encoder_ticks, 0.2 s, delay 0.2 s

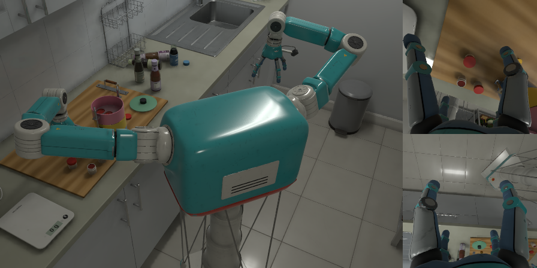R joints 81 88 -56 120 111 -100 -37, 361 -344 299, 0 -1 -100, 0 100 -1, 126, tips 0 -73 123, 72 0 123, 0 72 123, -72 0 123. L joints 57 94 -65 102 -83 77 46, 400 498 137, 0 0 -100, 91 41 0, 126, tips 0 72 123, 95 0 110, 0 -72 123, -95 0 110. Torso joints 523. Base. Camera -819 470 1167, 69 -30 -66, -38 -92 2
2966,3048,1409,3410,3307,915,1629,126,0,-73,123,72,0,123,0,72,123,-72,0,123,2696,3112,1303,3213,1100,2923,2574,126,0,72,123,95,0,110,0,-72,123,-95,0,110,523,0,0,2048

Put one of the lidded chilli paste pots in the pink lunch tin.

2966,3047,1409,3409,3306,915,1629,126,0,-73,123,72,0,123,0,72,123,-72,0,123,2702,3086,1309,3294,1070,2927,2637,99,0,56,123,97,0,109,0,-54,124,-96,0,108,523,0,0,2048
